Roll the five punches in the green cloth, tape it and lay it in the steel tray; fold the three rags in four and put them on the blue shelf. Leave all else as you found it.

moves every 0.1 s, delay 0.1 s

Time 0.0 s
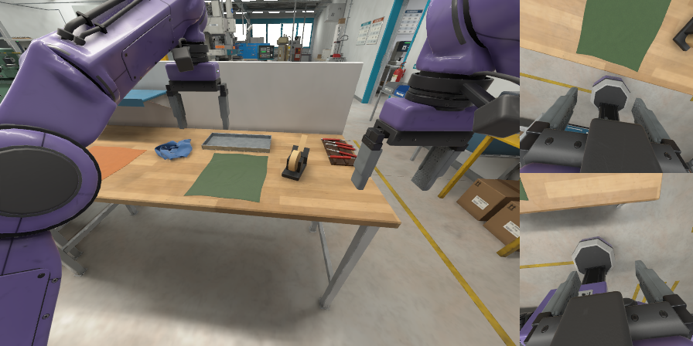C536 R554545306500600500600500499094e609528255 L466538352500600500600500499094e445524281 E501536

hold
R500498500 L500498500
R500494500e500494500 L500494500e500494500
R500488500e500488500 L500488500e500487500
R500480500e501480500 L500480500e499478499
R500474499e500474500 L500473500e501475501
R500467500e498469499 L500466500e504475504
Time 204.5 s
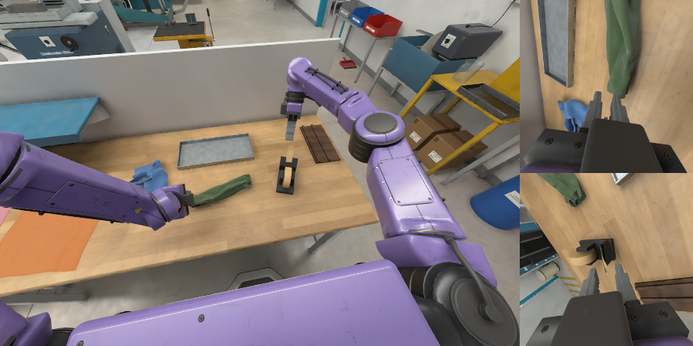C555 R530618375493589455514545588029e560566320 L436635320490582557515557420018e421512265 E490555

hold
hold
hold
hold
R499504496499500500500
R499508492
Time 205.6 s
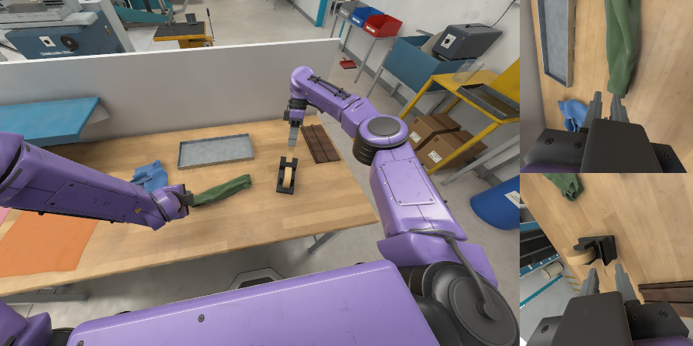C555 R531625370493588452514548587029e568568320 L436635320490582557515557420018e421512265 E490555

R499505495
hold
hold
hold
R500500500500500500470
hold
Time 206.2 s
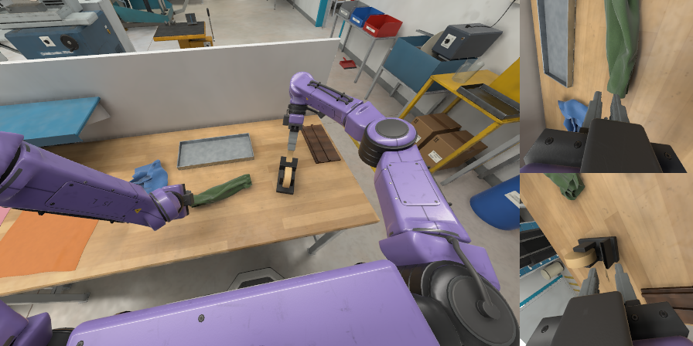C555 R531626369492588452514548586029e570569319 L437635320490582557515557420018e421512265 E490555

hold
hold
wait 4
R500499499
R499499497502500500500
R499498496504500499500
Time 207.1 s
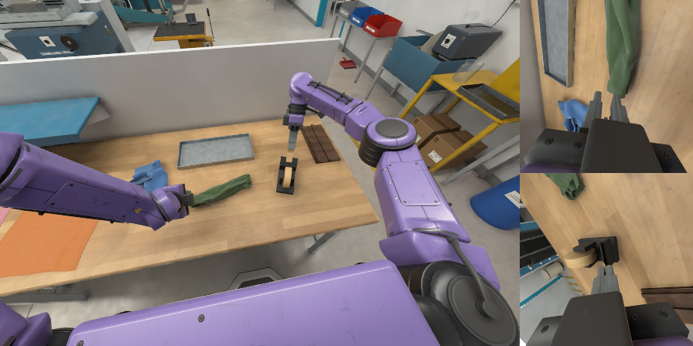C555 R531626369492588453514548587001e571568319 L437635320490582557515557420018e421512265 E490555

R499498495506500499500
R499498495506500499500
R499498494507500499500
R499498494506500499500
R499498494507500499500
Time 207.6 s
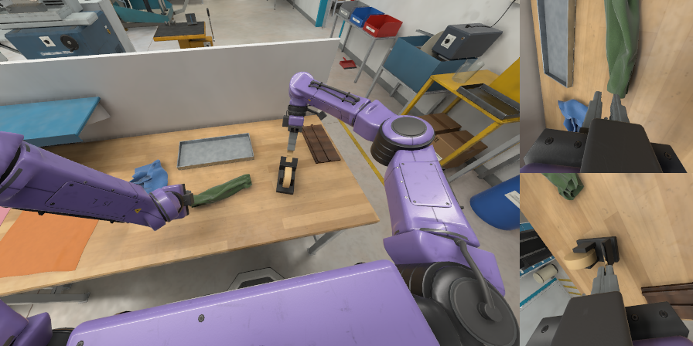C555 R530625367494592461515540591001e578566318 L437635320490582557515557420018e421512265 E490555

R499498494506501499500
R499498494507500499500
R499498494507500499500
R499498494507500499500
R499498494507500499500
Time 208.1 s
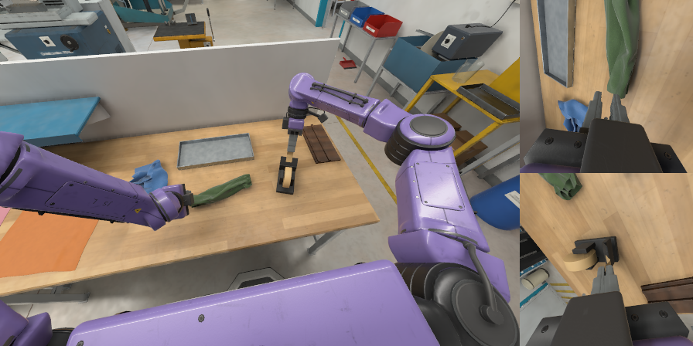C555 R530624364495595470515531594001e584564316 L437635320490582557515557420018e421512265 E490555

R499498494507500499500
R499498494507500499500
R499499494507500499500
R499498494507500499500
R499498494507500499500
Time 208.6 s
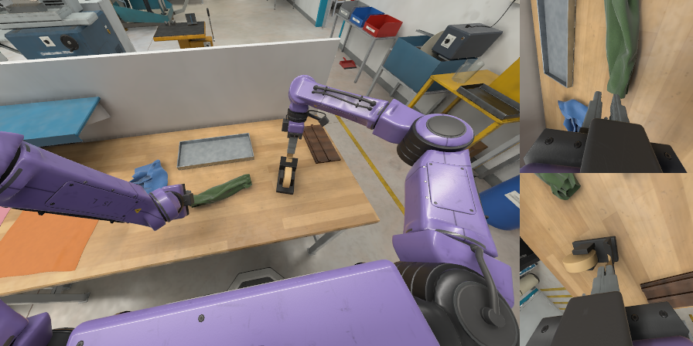C555 R530624362497597478516522596001e589562314 L437635320490582557515557420018e421512265 E490555

R499497494507500499500
R499497494506500499500
R499496494505500499500
R499497494505500499500
R499496494505500499500
